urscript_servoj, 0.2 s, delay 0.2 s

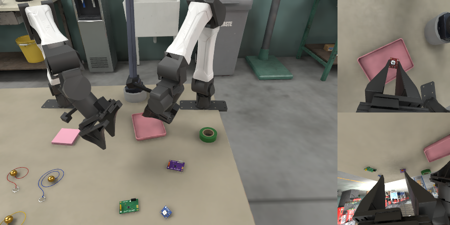R joints 36 19 90 44 68 -36, 391 -11 102, 12 56 -82, -98 22 0, 53. L joints 31 -3 131 55 62 102, 200 78 62, -28 -38 -88, -93 34 15, 21. Camera 875 205 564, -80 -5 -60, -5 100 -2
servoj([0.6250, 0.3306, 1.5692, 0.7597, 1.1787, -0.6292]) # right
rq_move(75) # right
servoj([0.5404, -0.0528, 2.2813, 0.9675, 1.0809, 1.7786]) # left
rq_move(183) # left

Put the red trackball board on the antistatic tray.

servoj([0.6246, 0.3264, 1.5810, 0.7596, 1.1735, -0.6351]) # right
servoj([0.5407, -0.0509, 2.2850, 0.9540, 1.0818, 1.7835]) # left
rq_move(217) # left
